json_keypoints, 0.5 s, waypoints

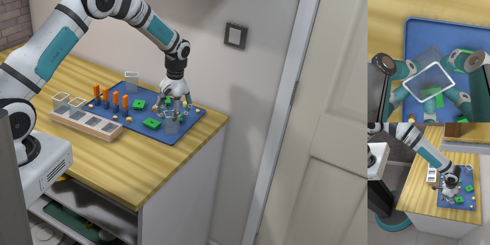R 628 -207 89, 0 0 -100, 81 58 0, 40, tips 0 -29 146, 35 -11 146, 15 23 146, -15 23 146, -32 -10 146. Base. Camera -540 -639 894, 79 26 -56, 36 -93 8
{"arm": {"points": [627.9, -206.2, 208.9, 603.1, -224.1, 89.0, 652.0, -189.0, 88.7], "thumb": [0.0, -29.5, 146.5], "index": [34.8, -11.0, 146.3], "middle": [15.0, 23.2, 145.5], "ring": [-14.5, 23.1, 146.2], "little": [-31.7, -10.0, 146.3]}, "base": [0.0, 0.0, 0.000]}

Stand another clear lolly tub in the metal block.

{"arm": {"points": [622.2, -193.3, 239.3, 603.7, -207.3, 119.4, 639.7, -179.9, 119.2], "thumb": [0.0, -18.6, 141.6], "index": [21.1, -6.3, 141.5], "middle": [12.0, 13.1, 141.5], "ring": [-10.5, 11.1, 141.2], "little": [-17.7, -5.5, 140.8]}}
